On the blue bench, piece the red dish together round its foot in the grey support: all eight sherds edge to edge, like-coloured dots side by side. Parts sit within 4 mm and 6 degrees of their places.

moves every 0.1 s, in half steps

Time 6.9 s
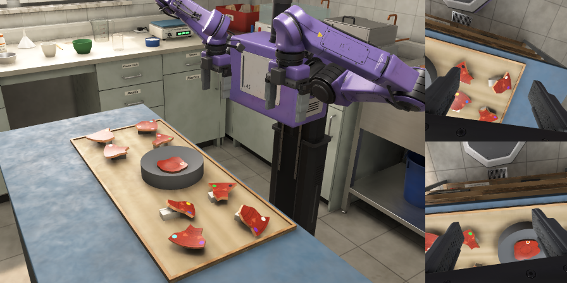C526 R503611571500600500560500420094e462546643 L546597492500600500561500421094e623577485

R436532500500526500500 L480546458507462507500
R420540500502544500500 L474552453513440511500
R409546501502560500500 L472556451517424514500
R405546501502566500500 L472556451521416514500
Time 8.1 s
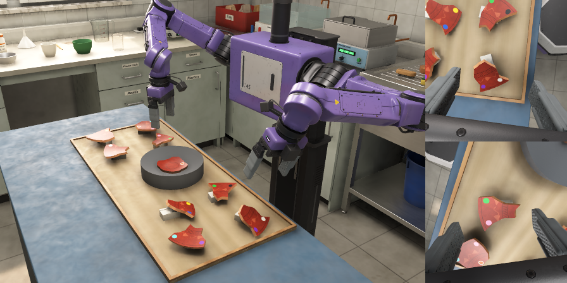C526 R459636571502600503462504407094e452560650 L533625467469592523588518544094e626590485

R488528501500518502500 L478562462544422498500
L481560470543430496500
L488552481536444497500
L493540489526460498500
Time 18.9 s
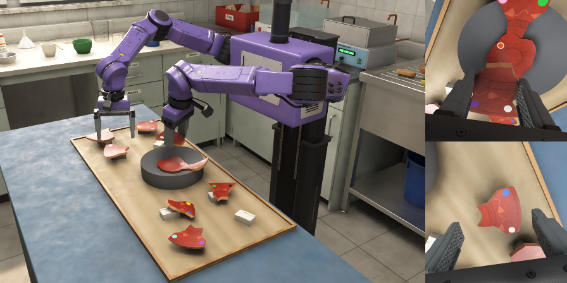C526 R424641549496600499402496480094e451567628 L472634531487597520442509419056e557574486

L461502553489566507500e439516532
L461504553489564507500e443520533
L463508551491562507500
L470518539493550505500
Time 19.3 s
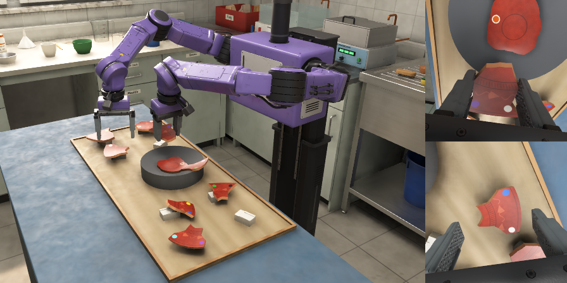C526 R424641549496600499402496480094e451567628 L465635541491598518414502448056e546577492

L479522528496536504500
L491518513498520504500
hold
hold
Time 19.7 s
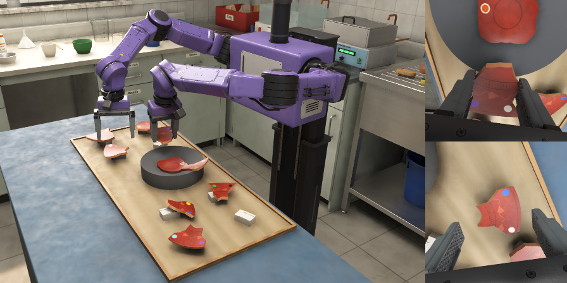C526 R424641549496600499402496480094e451567628 L463638543491598518409499459056e542580495

L500498500500500500500
hold
hold
L500518500
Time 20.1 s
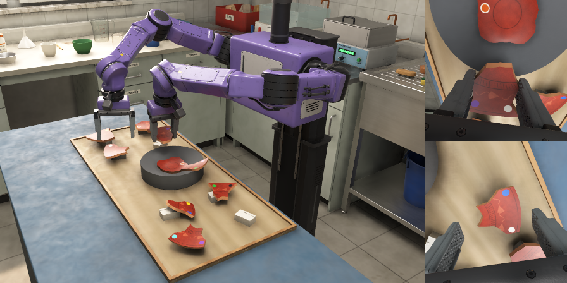C526 R424641549496600499402496480094e451567628 L463638543491598518409499459056e542580495

L500534500
L500544502502500500500
L500540500
L500532500
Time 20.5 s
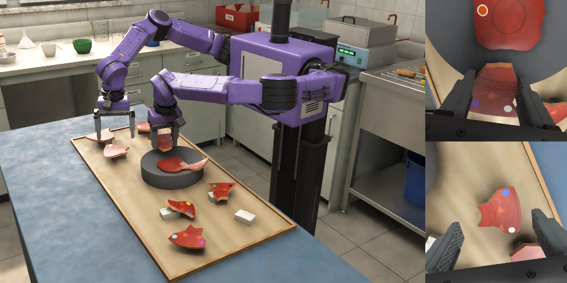C526 R424641549496600499402496480094e451567628 L463646543491598519409500459056e542583495

L500524498e498518498
L502516498
L502510498
hold
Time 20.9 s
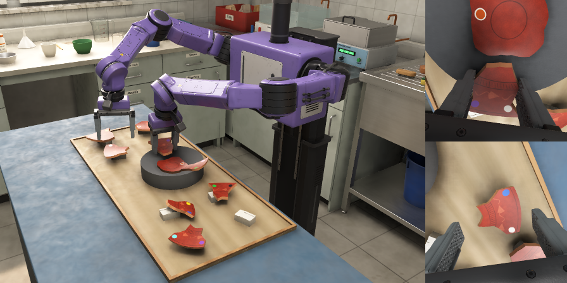C526 R424641549496600499402496480094e451567628 L463649543491598519409500459056e542585494

L500502500500500500510
L500500500500500500507
hold
hold
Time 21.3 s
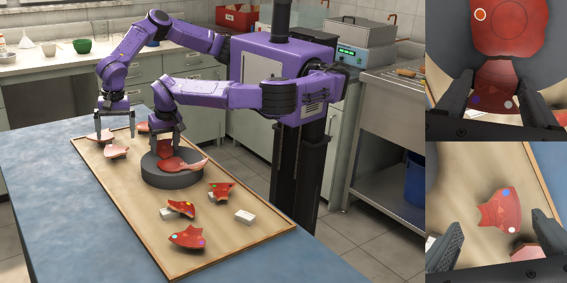C526 R424641549496600499402496480094e451567628 L463649543491598519409500459063e542585494

hold
hold
hold
hold
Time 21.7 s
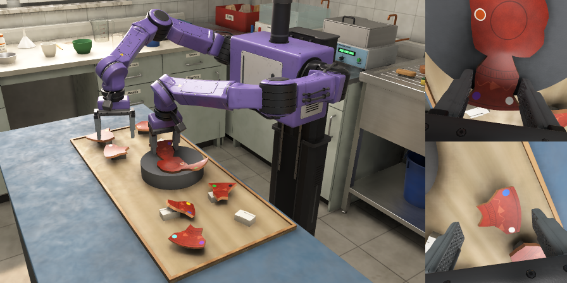C526 R424641549496600499402496480094e451567628 L463649543491598519409500459063e542585494

hold
L502478498500496498500
L507454495500492498500
L522432476499478494500
L543428454497462490531e544450476
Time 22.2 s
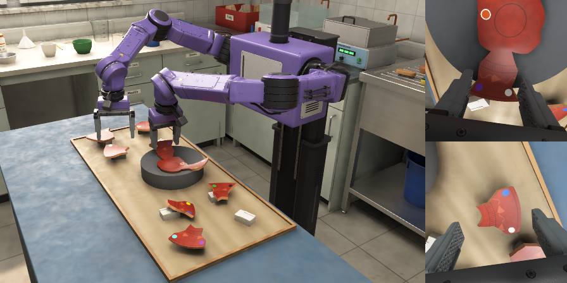C526 R423641549497600499402496480094e451567628 L463644542492598518410501456063e543581494

L563444428497448488500e564454464
L577466411497444486500e580462457
L586486402495442485500e589472456
L588494400495440485500
